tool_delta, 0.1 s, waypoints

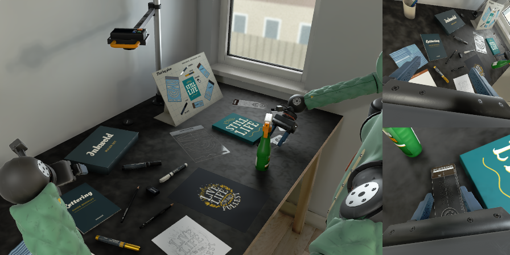R 400 866 1388, -54 73 -43, -63 0 78, 62. L -314 536 670, -4 62 78, 92 -28 27, 110. Base. Camera 882, 1 50 87, 100 -1 0

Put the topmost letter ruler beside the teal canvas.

R500500500500500500512 L500501500500500500500 B500500500
